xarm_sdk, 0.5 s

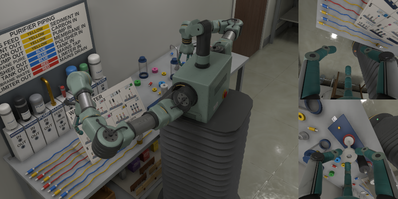R 304 -417 988, 0 0 -100, -24 97 0, 39, tips 0 -26 146, 25 14 146, -25 13 146. L 345 433 1122, 1 0 -100, 64 -77 1, 69, tips 0 43 147, 37 -21 147, -37 -21 147. Base. Camera -445 1123 2017, 45 -66 -60, -85 -52 -6
right.set_servo_cartesian([303.5, -416.7, 987.7, 179.9, 0.1, -166.0])
right.set_gripper_position(233)
right.move_thumb(0.0, -25.6, 145.6)
right.move_index(25.2, 13.6, 146.1)
right.move_middle(-25.0, 12.7, 146.4)
left.set_servo_cartesian([345.4, 432.9, 1121.9, 179.7, -0.2, 40.0])
left.set_gripper_position(414)
left.move_thumb(0.0, 42.9, 146.5)
left.move_index(36.8, -21.4, 146.8)
left.move_middle(-36.7, -21.4, 146.8)
base.move(0.0, 0.0, 0.0)

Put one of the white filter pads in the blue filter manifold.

right.set_servo_cartesian([303.4, -414.8, 965.7, 179.9, 0.1, -166.0])
right.set_gripper_position(146)
right.move_thumb(0.0, -23.4, 145.0)
right.move_index(17.4, 12.1, 144.1)
right.move_middle(-18.0, 10.0, 144.3)
left.set_servo_cartesian([345.4, 432.9, 1122.0, 179.7, -0.3, 40.0])
left.set_gripper_position(418)
left.move_thumb(0.0, 42.7, 147.0)
left.move_index(37.0, -21.6, 146.8)
left.move_middle(-37.0, -21.6, 146.8)
base.move(-0.1, -0.1, 0.0)
